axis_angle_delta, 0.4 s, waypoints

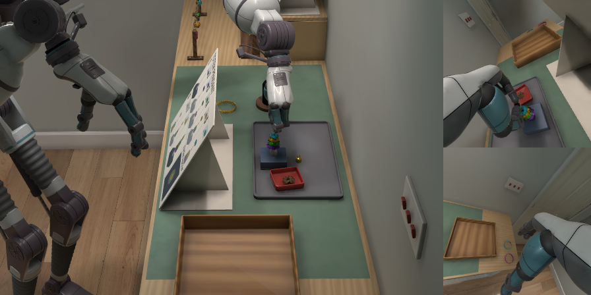R 730 -329 420, 0 0 -100, 100 0 0, 119, tips 21 -14 152, 30 130 154, 6 130 155. L 791 261 124, 0 0 -100, -66 75 0, 1, tips 24 -41 134, 27 -70 136, 9 -55 82. Base. Camera 1518 -1172 1150, -44 70 -56, 85 52 -2

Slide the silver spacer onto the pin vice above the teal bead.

right position: 0.0 0.0 0.0; thumb: 0.0 0.0 0.0
left position: -0.1 0.1 -0.5; gripper: 0.0; thumb: 0.0 -0.4 -0.2; index: 0.1 0.4 -0.2
base: 0.0 0.0 0.0
